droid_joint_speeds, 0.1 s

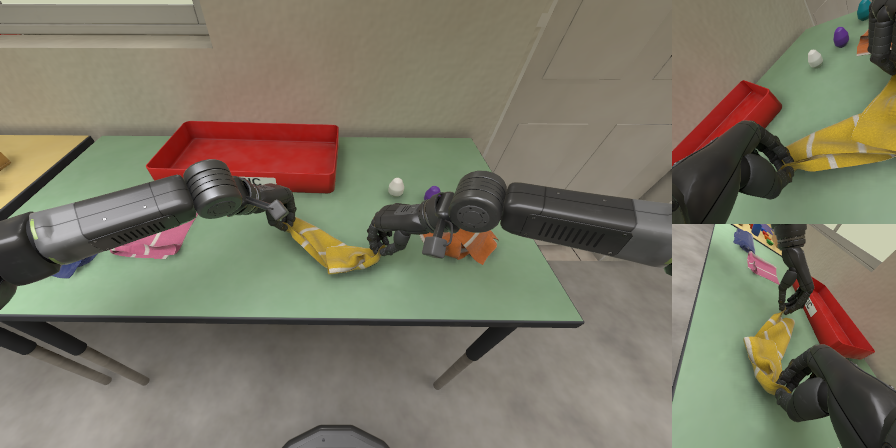R joints 96 49 -100 109 82 -39 9, 488 -98 52, 0 9 -100, 58 81 8, 0, tips 15 45 121, 21 57 125, 4 56 124, -13 53 122, -28 56 110. L joints 85 44 -85 103 57 -53 42, 562 117 52, 4 -8 -100, -90 43 -7, 0, tips 16 -42 122, 21 -56 125, 4 -55 124, -13 -52 121, -28 -54 109. Torso joints 207. Base. Head 0 40. Camera 141 0 513, 68 0 -74, 0 -100 0

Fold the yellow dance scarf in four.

[0.09, 0.03, 0.09, -0.06, 0.23, -0.13, -0.17, 1.00, 0.000, 0.000, 0.000, 0.000, 0.000, 0.000, 0.000, 0.000, 0.000, 0.000, 0.000, 0.000, 0.000, 0.000, 0.000, 0.09, 0.01, 0.06, 0.02, 0.12, -0.10, -0.05, 0.99, 0.000, 0.000, 0.000, 0.000, 0.000, 0.000, 0.000, 0.000, 0.000, 0.000, 0.000, 0.000, 0.000, 0.000, 0.000, 0.000, 0.000, 0.000, 0.00, 0.00, 0.00]
